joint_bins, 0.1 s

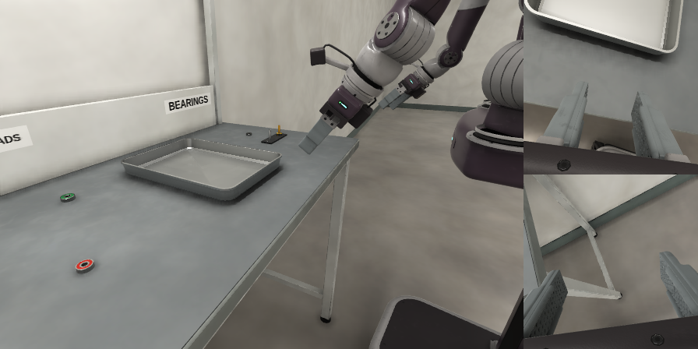R joints 30 -6 36 134 -49 -31 -150, 386 -279 99, 68 5 -73, -9 -98 -15, 94. L joints 41 -5 29 132 106 23 51, 365 341 114, 60 3 -80, 18 -98 11, 46. Torso joints 663. Camera 115 825 269, 57 -73 -39, -79 -61 -1

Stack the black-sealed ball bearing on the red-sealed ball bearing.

128 128 128 128 128 128 128 255 112 131 134 117 140 124 124 124 128
